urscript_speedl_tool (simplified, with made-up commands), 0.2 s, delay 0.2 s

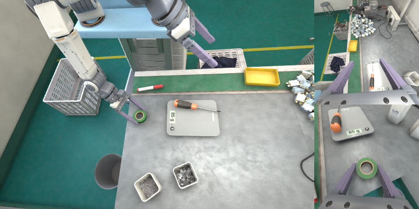R -168 653 276, 57 76 -31, -48 0 -88, 61. L 108 335 326, 66 75 -6, -8 -1 -100, 80. Camera 669, -11 89 45, 99 13 0

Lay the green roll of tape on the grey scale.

right: speedl(in_tool([0.178, -0.026, -0.018, 0.09, 0.00, -0.09]), a=5)
right: rq_move(92)
left: speedl(in_tool([0.000, 0.000, 0.000, 0.00, 0.00, 0.00]), a=5)
left: rq_move(1)
